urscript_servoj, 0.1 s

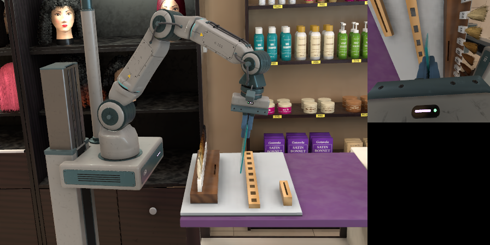R joints 6 30 -22 85 9 75 -124, 543 -190 181, -15 3 -99, -98 -10 15, 3. Torso joints 545. Base. Camera 659 -1633 632, -20 94 -27, 98 20 -5
servoj([0.1052, 0.5301, -0.3758, 1.4845, 0.1498, 1.3110, -2.1628])
rq_move(248)
set_torso([0.545])
set_base([0.000, 0.000, 0.0000])

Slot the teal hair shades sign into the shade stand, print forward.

servoj([0.0733, 0.4593, -0.3739, 1.6195, 0.1192, 1.3110, -2.1397])
rq_move(255)
